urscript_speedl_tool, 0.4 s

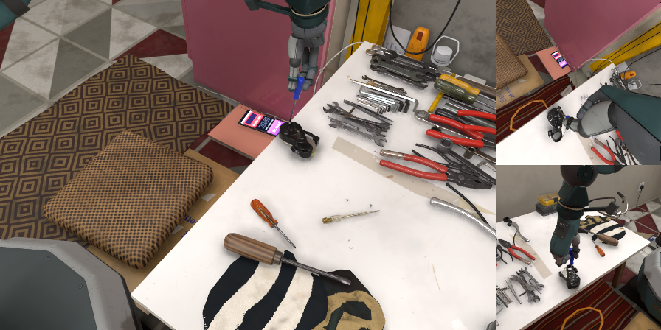R 99 542 656, -8 88 -47, 38 46 80, 0, tips 28 42 123, 18 60 107, 4 48 120. Camera 1086, 0 76 64, 100 0 0

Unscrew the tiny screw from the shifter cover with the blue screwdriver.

speedl(in_tool([-0.002, -0.004, -0.010, 0.00, 0.00, 0.00]), a=5)
rq_move(255)
set_thumb([0.000, 0.000, 0.000])
set_index([0.000, 0.000, 0.000])
set_middle([0.000, 0.000, 0.000])
